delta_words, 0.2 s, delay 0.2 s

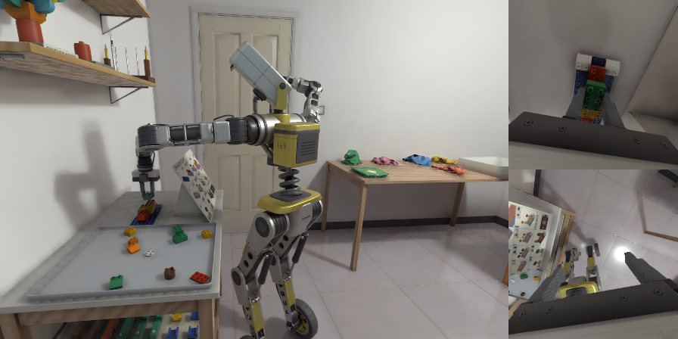R 54 36 1424, 0 100 0, 75 0 66, 110. L -503 415 1104, 0 100 -1, 99 0 11, 30. Base. Camera 503, 0 25 97, 100 -1 0

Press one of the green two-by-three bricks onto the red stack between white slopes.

L down 12 away 19 ccw 3 close 30
